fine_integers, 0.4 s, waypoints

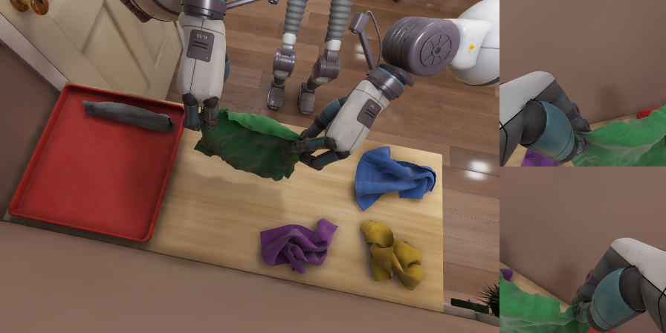R 762 -272 302, 23 -6 -97, 97 -4 24, 0, tips 20 50 153, 30 62 155, 5 59 153. L 767 -91 255, 10 -53 -84, -98 7 -16, 0, tips 19 -52 153, 30 -63 155, 6 -62 153. Base. Camera 980 -177 765, -29 -1 -96, -14 99 3
76166,-27234,30239,21183,20271,1932,0,1996,5012,15284,2971,6199,15472,543,5912,15320,76712,-9058,25505,18371,-20632,7026,0,1866,-5218,15299,3016,-6278,15500,575,-6219,15329,0,0,0

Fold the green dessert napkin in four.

76150,-29125,29633,21392,20632,2226,46,2551,8424,13698,2835,3734,14284,680,5005,14821,77069,-9269,27623,19316,-21951,5855,13,2575,-8683,13620,2852,-3813,14333,681,-5223,14840,3,-1,0
